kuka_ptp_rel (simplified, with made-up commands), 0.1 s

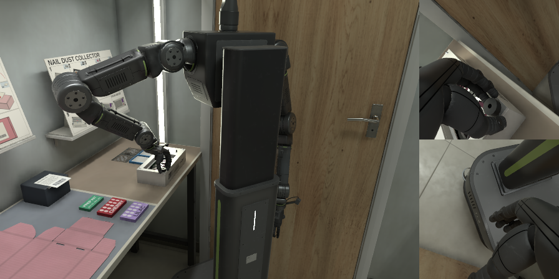R joints 2 22 -118 37 -31 -17 26, 0 -291 511, 29 -49 -82, -41 71 -57, 81, tips 13 -10 103, 18 89 104, 3 90 105, -11 90 102, -24 88 86. L joints -3 78 -70 132 -2 -23 33, 182 201 836, -2 1 -100, -51 86 2, 24, tips 13 -21 105, 20 -58 105, 5 -58 106, -8 -33 54, -18 -33 48. Torso joints 830. Base. Camera -882 587 1400, 81 -46 -36, -48 -88 2

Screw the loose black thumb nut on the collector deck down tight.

L: PTP_REL {A1 -5.38, A2 -3.47, A3 3.60, A4 0.96, A5 -4.86, A6 -7.90, A7 8.79}
L: GRIP(23.3)
